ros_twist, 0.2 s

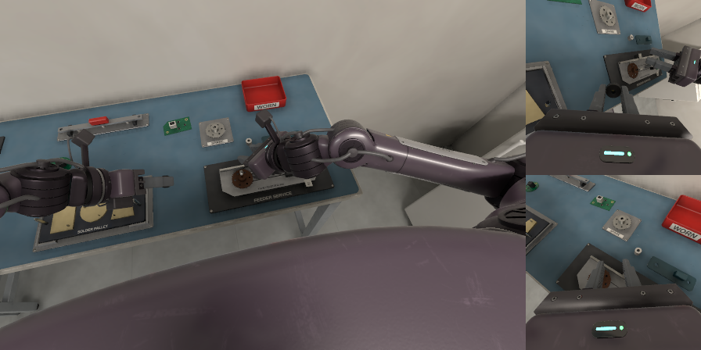R 448 -58 87, 58 42 -70, 59 -81 0, 33. L 400 145 120, 27 -63 -73, -35 -77 54, 27. Base. Head -14 62. Camera 116 -14 613, 45 -11 -89, -24 -97 0

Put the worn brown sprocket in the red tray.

right_twist: {linear: {x: -0.150, y: 0.037, z: 0.000}, angular: {x: -0.01, y: 0.01, z: 0.18}}
right_gripper: {position: 0.040}
left_twist: {linear: {x: 0.000, y: 0.000, z: 0.000}, angular: {x: 0.00, y: 0.00, z: 0.00}}
left_gripper: {position: 0.000}
cmd_vel: {linear: {x: 0.000, y: 0.000}, angular: {z: 0.00}}
head: {pan: 0.00, tilt: 0.00}
